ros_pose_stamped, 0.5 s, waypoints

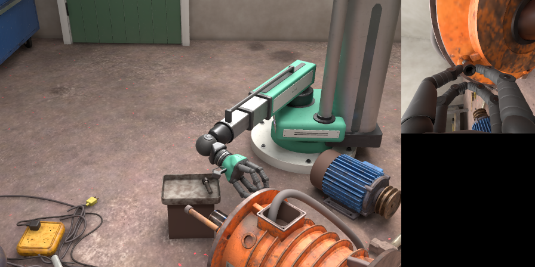R 242 738 293, -71 67 -21, 25 -4 -97, 17, tips 19 -14 145, 18 19 147, -18 4 143, -18 -6 143. Camera 349 1907 1184, 6 -86 -51, -100 -6 -1
pose: {position: {x: 0.2416, y: 0.7380, z: 0.2926}, orientation: {x: -0.689, y: -0.359, z: 0.209, w: 0.594}}
gripper: {position: 0.0170}
thumb: {thumb_x: 0.0188, thumb_y: -0.0144, thumb_z: 0.1452}
index: {index_x: 0.0184, index_y: 0.0187, index_z: 0.1465}
middle: {middle_x: -0.0184, middle_y: 0.0036, middle_z: 0.1428}
ring: {ring_x: -0.0184, ring_y: -0.0062, ring_z: 0.1434}

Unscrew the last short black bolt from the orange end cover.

pose: {position: {x: 0.2533, y: 0.7431, z: 0.2763}, orientation: {x: -0.427, y: -0.671, z: -0.110, w: 0.596}}
gripper: {position: 0.0021}
thumb: {thumb_x: 0.0179, thumb_y: 0.0083, thumb_z: 0.1342}
index: {index_x: 0.0184, index_y: -0.0157, index_z: 0.1274}
middle: {middle_x: -0.0184, middle_y: -0.0209, middle_z: 0.1270}
ring: {ring_x: -0.0184, ring_y: 0.0191, ring_z: 0.1275}
